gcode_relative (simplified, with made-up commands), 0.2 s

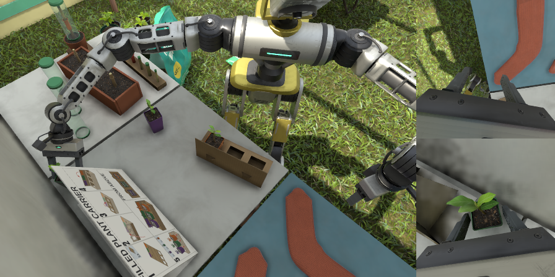R 507 -624 72, 65 8 -76, 12 -99 0, 72. L 468 273 171, 0 0 -100, 51 -86 0, 70. Base. Camera 776 -113 882, -51 -8 -86, -16 99 0

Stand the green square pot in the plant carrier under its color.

T1 G91 G1 X0.1 Y0.2 Z-0.4 A0.0 B0.0 C-0.5 S51.1
